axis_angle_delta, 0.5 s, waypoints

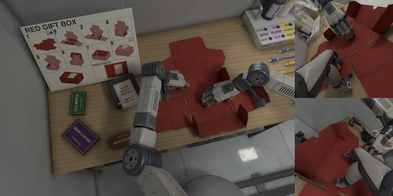R 511 -36 16, 1 1 -100, -2 100 1, 81, tips 16 -2 124, 20 92 125, 4 95 125, -13 95 121, -28 95 107. L 608 130 14, 0 5 -100, -2 100 5, 31, tips 17 -15 108, 16 -77 107, 6 -44 74, -10 -40 66, -21 -39 59. Base. Camera 251 338 921, 36 -9 -93, -23 -97 0

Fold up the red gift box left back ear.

right position: -0.2 -0.3 -1.7; rotation: -0.77 0.61 0.20 1.2; gripper: 7.9; thumb: 0.0 0.2 0.0; index: 0.0 0.1 0.0; middle: 0.1 -0.1 0.1; ring: 0.0 0.0 0.0; little: 0.0 0.2 -0.1
left position: 0.2 -1.9 2.1; rotation: 1.00 0.05 -0.04 8.5; gripper: 1.4; thumb: -0.3 -0.5 -0.3; index: 0.0 0.0 0.0; middle: 0.0 0.0 -0.1; ring: 0.0 0.0 0.0; little: 0.0 0.0 0.0
base: 0.0 0.0 0.0
